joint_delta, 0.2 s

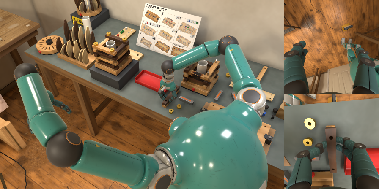R joints 102 55 -98 101 97 -68 41, 464 -151 37, 0 -1 -100, 92 40 -1, 18, tips 0 -18 145, 12 17 146, -12 17 146. L joints -6 137 19 77 136 -95 93, 400 457 358, 0 -1 -100, 0 -100 1, 126, tips 0 75 145, 12 -74 147, -12 -74 147. Torso joints 472. Base. Camera -316 449 1112, 60 -34 -73, -53 -84 -5

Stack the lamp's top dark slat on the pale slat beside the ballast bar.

R499500499500500500499486t500501500i500500501m500500501 L501500500499500499500500 B500500500
